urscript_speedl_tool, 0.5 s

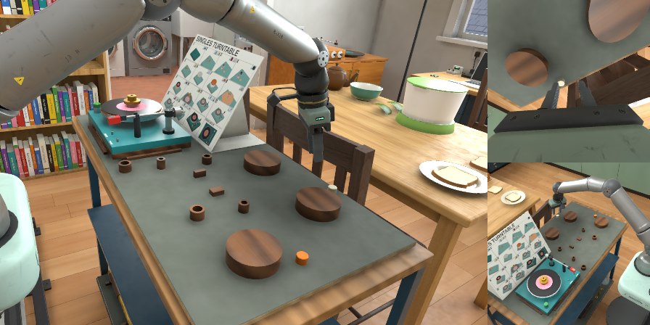R 201 343 778, 22 97 2, -9 0 100, 38. Base. Camera 1249, 4 44 90, 100 -8 0

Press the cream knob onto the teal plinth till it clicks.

speedl(in_tool([-0.055, -0.044, 0.087, 0.03, -0.05, 0.08]), a=5)
rq_move(168)
set_base([0.000, 0.000, 0.000])
